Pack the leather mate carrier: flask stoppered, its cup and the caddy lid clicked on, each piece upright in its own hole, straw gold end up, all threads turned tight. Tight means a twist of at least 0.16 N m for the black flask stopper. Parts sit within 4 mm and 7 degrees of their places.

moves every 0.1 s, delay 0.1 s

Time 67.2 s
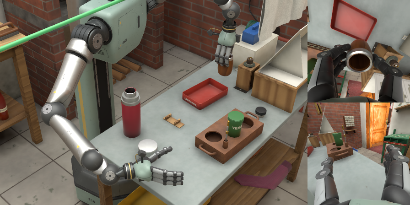C536 R510763515598499520520500402126t500424645i523575646m500574647r477575646e395744567 L576735651500600500553500585059t500541644i523472646m500464646r477470646e555647722

B498488424
B499488429
B499489435
B498491443
B498492450
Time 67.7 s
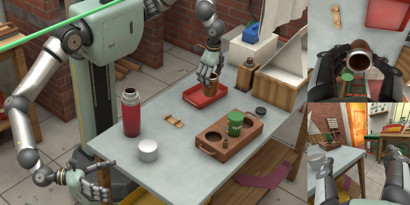C536 R453763498600499492492500400126t500424645i523575646m500574647r477575646e357744579 L554735611500600500574500567059t500541644i523472646m500464646r477470646e554647686

B499494461
B500496473
B500498486
hold
hold
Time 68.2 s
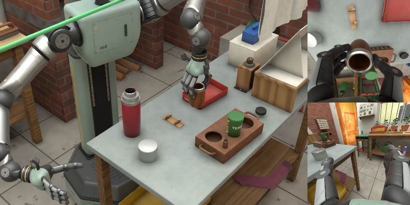C536 R426763496598499479479500402126t500424645i523575646m500574647r477575646e341744589 L540735594500600500582500557059t500541644i523472646m500464646r477470646e550647669

hold
hold
hold
L504503495500499500500
L511509487500497500500
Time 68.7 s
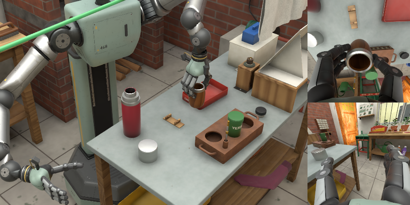C536 R426763496598499479479500402126t500424645i523575646m500574647r477575646e341744589 L540735595500600500582500557059t500541644i523472646m500464646r477470646e550647669

L518514475500493500500
L523516466500490500500
L525516464500489500500
L523515466499489500500
L520513472499490499500
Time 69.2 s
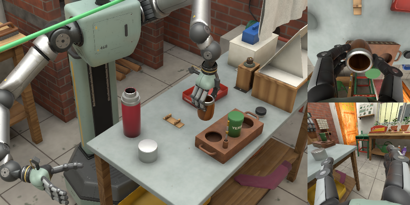C536 R426763496598499479479500402126t500424645i523575646m500574647r477575646e341744589 L550743580499600501573500568059t500541644i523472646m500464646r477470646e545655655

L516511478499493499500
L510508486499496500500
L506506493500498500500
L504503497500499499500
L502501499
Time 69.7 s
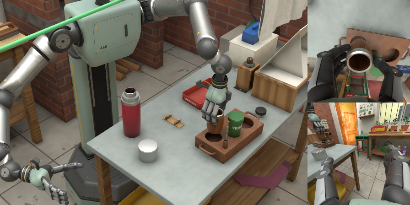C536 R426763496598499479479500402126t500424645i523575646m500574647r477575646e341744589 L557749569499600501565500576059t500541644i523472646m500464646r477470646e538665643

hold
hold
hold
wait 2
L498505502499499500500
L497511502
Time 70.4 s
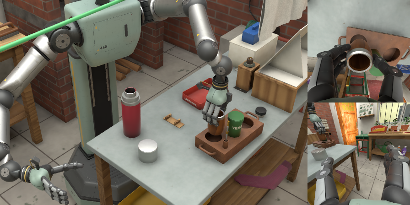C536 R426763496598499479479500402126t500424645i523575646m500574647r477575646e341744589 L558749568500600500565500576059t500541644i523472646m500464646r477470646e538666642

L497514503499500500500
L497515503
L498516502499500500500
L499515502
L500514502
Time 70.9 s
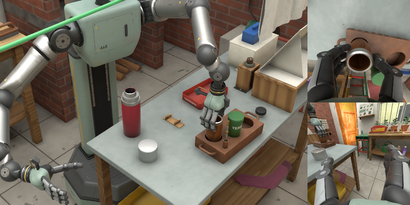C536 R426763496598499479479500402126t500424645i523575646m500574647r477575646e341744589 L556758568500600499564501577059t500541644i523472646m500464646r477470646e542670643

L500512502
L500507502
hold
hold
hold
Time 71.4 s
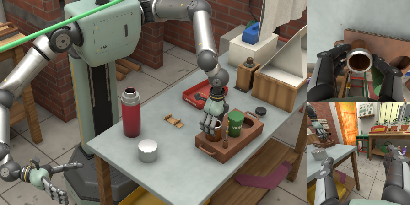C536 R426763496598499479479500402126t500424645i523575646m500574647r477575646e341744589 L556763568500600499564501577059t500541644i523472646m500464646r477470646e543672643

L500506501
L500512501
L500514502t500477496i500511498m500512498
L500511502
L500505502
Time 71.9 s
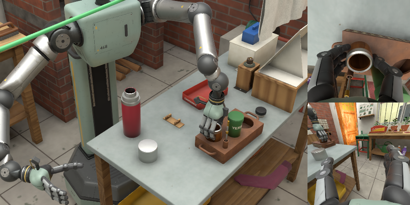C536 R426763496598499479479500402126t500424645i523575646m500574647r477575646e341744589 L556768568500600499564501577059t500541645i523472646m500464646r477470646e544675642

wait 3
Lt500488499i500506499m500506499r500507499
Lt500499500i500501500m500501500r500501500
L500500502t500501500i500499500m500499500r500499500
L500498502
L500493502t500501500i500499500m500499500r500499500
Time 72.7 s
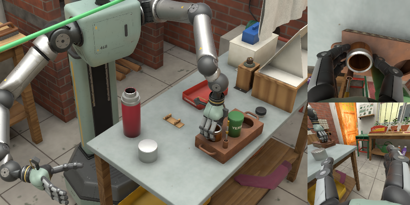C536 R426763496598499479479500402126t500424645i523575646m500574647r477575646e341744589 L556768568500600499564501577062t500542645i523471647m500463646r477469647e544675642

L500485502i500499500m500499500r500499500
L500476502t500505500i500495500m500495500r500495500
L499471502t500508500i500488500m500492500r500488500
L500474501t500508500i500484500m500491500r500486500
L500482502t500505500m500494500
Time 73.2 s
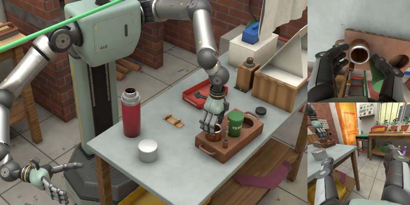C536 R426763496598499479479500402126t500424645i523575646m500574647r477575646e341744589 L556758568500600498564501577073t500547645i523463647m500457646r477461647e542669643

L500491502t500501500
L500497502t500499500m500499500
hold
hold
L505494508500498500500t500498500m500501500
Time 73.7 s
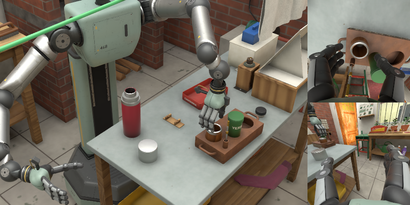C536 R426763496598499479479500402126t500424645i523575646m500574647r477575646e341744589 L556754568500600499564501577079t500550645i523454647m500453646r477454647e541668643

L510489517500495500500t500493500i500503500m500503500r500503500
L513484530500491500500t500498500i500501500m500502500r500501500
L512482543500488501500t500497500i500502500m500502500r500502500
L511482552500485501500t500490500i500506500m500506500r500506500
L510484557500482500500t500499500i500501500m500501500r500501500e529485550
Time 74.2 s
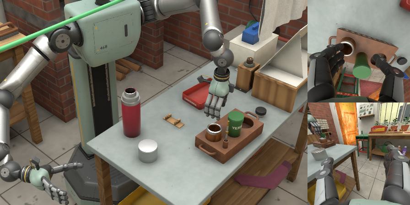C536 R426763496598499479479500402126t500424645i523575646m500574647r477575646e341744589 L561747583500600499552501585073t500546645i523455647m500455646r477455647e551663655

L511488557500479500500t500501500e522483551
L514491555501477501500e519490548
L524497551501474502500e519501543
L535503545501472501500
L545509535501473501500
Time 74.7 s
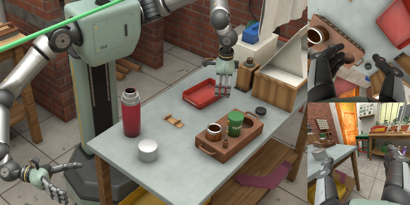C536 R426763496598498479479500402126t500424645i523575646m500574647r477575646e341744589 L571743612501600499511501599071t500545645i523456647m500456646r477456647e564657684

L551514523501475501500
L553519513501477500500
L554522506501479500500e504516486
L552526502500482500500e502518479
L549530500500484499500e502525475
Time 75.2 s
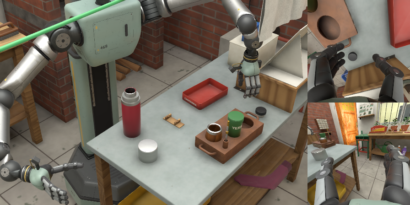C536 R426763496598499479479500402126t500424645i523575646m500574647r477575646e341744589 L599753620499600500467500594071t500545645i523456647m500456646r477456647e570666689

L542534501500487499500
L535536502500489499500
L523528504500493499500
L511518504499496499500
L504510503499498499500
